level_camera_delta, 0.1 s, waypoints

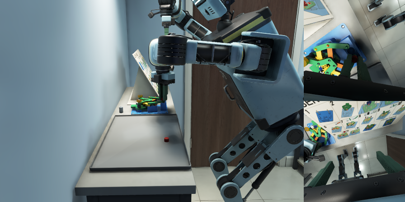R 78 35 1353, 0 100 0, 5 0 100, 110. L 45 294 1120, 0 100 0, 70 0 -71, 15. Base. Camera 1181, -1 27 96, 100 3 0

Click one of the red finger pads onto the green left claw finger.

R500501500 L501500499499501499510 B500500500
